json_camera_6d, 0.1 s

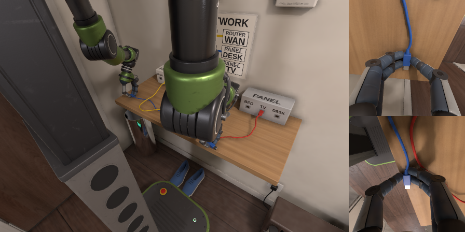R 150 110 744, 10 75 65, 76 -48 44, 12, tips 0 -17 146, 12 11 147, -12 15 147. L -259 -132 1080, 9 75 65, -58 57 -58, 12, tips 0 14 145, 12 -15 147, -12 -14 147. Base. Camera 1419, -9 -75 -65
{"right": {"position": [0.150, 0.110, 0.744], "rotation": [-0.648, -0.450, 0.615, 0.756, -0.481, 0.444], "gripper": 0.012, "thumb": [0.000, -0.017, 0.146], "index": [0.012, 0.011, 0.147], "middle": [-0.012, 0.015, 0.147]}, "left": {"position": [-0.259, -0.132, 1.080], "rotation": [0.810, 0.327, -0.487, -0.580, 0.572, -0.580], "gripper": 0.012, "thumb": [0.000, 0.014, 0.145], "index": [0.012, -0.015, 0.147], "middle": [-0.012, -0.014, 0.147]}, "base": [0.000, 0.000, 0.000]}

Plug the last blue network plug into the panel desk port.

{"right": {"position": [0.149, 0.110, 0.744], "rotation": [-0.648, -0.450, 0.615, 0.756, -0.479, 0.446], "gripper": 0.008, "thumb": [0.000, -0.014, 0.145], "index": [0.012, 0.009, 0.146], "middle": [-0.012, 0.013, 0.146]}, "left": {"position": [-0.260, -0.131, 1.080], "rotation": [0.810, 0.327, -0.487, -0.580, 0.572, -0.580], "gripper": 0.000, "thumb": [0.000, 0.000, 0.139], "index": [0.012, -0.004, 0.142], "middle": [-0.012, -0.004, 0.142]}, "base": [0.000, 0.000, 0.000]}
